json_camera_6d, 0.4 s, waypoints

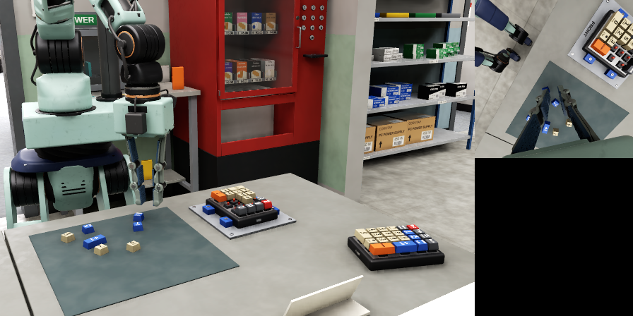R -169 68 931, 1 96 28, 98 5 -18, 22. Camera 385, 0 -96 -28
{"arm": {"position": [-0.169, 0.068, 0.931], "rotation": [0.182, -0.277, 0.943, 0.983, 0.046, -0.176], "gripper": 0.022}}

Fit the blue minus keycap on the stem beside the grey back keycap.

{"arm": {"position": [-0.192, 0.091, 0.936], "rotation": [0.102, -0.280, 0.955, 0.995, 0.034, -0.096], "gripper": 0.022}}
